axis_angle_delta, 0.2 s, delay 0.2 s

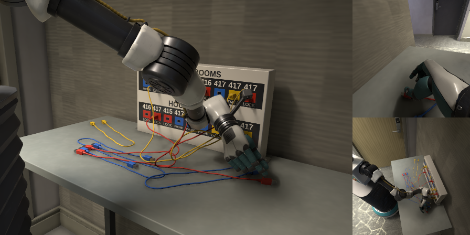R 5 -738 904, -42 -61 -67, -83 56 1, 15, tips 15 26 124, 15 69 125, 6 43 74, -10 40 66, -21 39 60. Base. Camera -598 -332 1219, 93 -26 -26, -26 -97 3

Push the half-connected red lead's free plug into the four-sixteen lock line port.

position: 1.5 -0.8 -1.0; rotation: 0.01 -0.24 0.97 3.4; gripper: 1.5; thumb: 0.0 0.0 0.0; index: 0.0 0.0 0.0; middle: 0.0 0.1 0.0; ring: 0.0 0.1 0.0; little: 0.0 0.0 0.0
base: 0.0 0.0 0.0
